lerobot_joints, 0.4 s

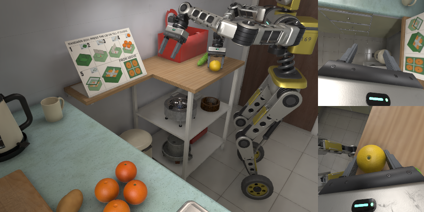R joints 92 49 -120 119 -82 29 -33, 357 -66 73, 1 63 -78, 100 -2 0, 73. L joints 98 42 -85 75 -120 96 79, 601 360 279, 34 42 -84, 78 -62 0, 75. Torso joints 411. Base. Camera 421 1410 632, 17 -84 -51, -98 -20 0
{"right_j1.pos": 91.8, "right_j2.pos": 49.5, "right_j3.pos": -119.6, "right_j4.pos": 119.0, "right_j5.pos": -81.7, "right_j6.pos": 28.9, "right_j7.pos": -32.6, "right_grip.pos": 66, "left_j1.pos": 97.7, "left_j2.pos": 42.3, "left_j3.pos": -85.3, "left_j4.pos": 74.5, "left_j5.pos": -120.0, "left_j6.pos": 96.0, "left_j7.pos": 79.1, "left_grip.pos": 68, "t1.pos": 411.2, "forward.pos": 0.0, "left.pos": 0.0, "turn_left.pos": 0.0}

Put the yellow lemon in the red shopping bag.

{"right_j1.pos": 92.6, "right_j2.pos": 49.8, "right_j3.pos": -119.2, "right_j4.pos": 119.6, "right_j5.pos": -81.2, "right_j6.pos": 29.7, "right_j7.pos": -32.4, "right_grip.pos": 54, "left_j1.pos": 97.7, "left_j2.pos": 42.3, "left_j3.pos": -85.3, "left_j4.pos": 74.6, "left_j5.pos": -120.0, "left_j6.pos": 96.0, "left_j7.pos": 79.1, "left_grip.pos": 68, "t1.pos": 411.3, "forward.pos": 0.0, "left.pos": 0.0, "turn_left.pos": 0.0}
